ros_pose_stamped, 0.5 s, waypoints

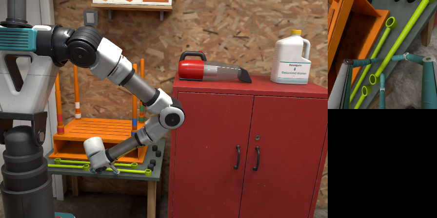R 422 -181 465, 71 -2 -71, -71 1 -71, 48, tips 0 -17 196, 33 18 186, -32 19 186. Base. Camera -821 -520 1154, 96 6 -28, 7 -100 3
pose: {position: {x: 0.4225, y: -0.1811, z: 0.4645}, orientation: {x: -0.646, y: 0.660, z: -0.274, w: 0.267}}
gripper: {position: 0.0480}
thumb: {thumb_x: 0.0000, thumb_y: -0.0171, thumb_z: 0.1956}
index: {index_x: 0.0325, index_y: 0.0184, index_z: 0.1859}
middle: {middle_x: -0.0318, middle_y: 0.0185, middle_z: 0.1863}
base: {forward: 0.0000, left: 0.0000, turn_left: 0.000}

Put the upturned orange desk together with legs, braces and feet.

pose: {position: {x: 0.4226, y: -0.1809, z: 0.4643}, orientation: {x: -0.646, y: 0.660, z: -0.274, w: 0.267}}
gripper: {position: 0.0433}
thumb: {thumb_x: 0.0000, thumb_y: 0.0100, thumb_z: 0.1892}
index: {index_x: 0.0327, index_y: 0.0183, index_z: 0.1859}
middle: {middle_x: -0.0319, middle_y: 0.0186, middle_z: 0.1862}
base: {forward: 0.0000, left: 0.0003, turn_left: 0.000}
